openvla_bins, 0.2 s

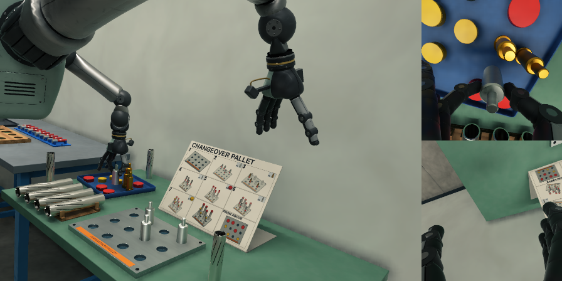R 177 -21 792, 18 92 36, -55 -22 81, 126, tips 0 -75 145, 23 74 147, 0 74 147, -23 74 147. L -407 133 1487, -13 97 19, 85 21 -49, 25, tips 0 23 144, 23 -84 143, 0 -19 146, -23 -79 145. Base. Camera 524, 12 -98 -18

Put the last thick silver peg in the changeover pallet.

128 128 128 128 128 128 255 128 128 128 128 128 128 128 128 128 128 128 128 143 126 99 128 128 128 20 128 128 128 128 128 128 128 128 128 128 128 128 128 128 128
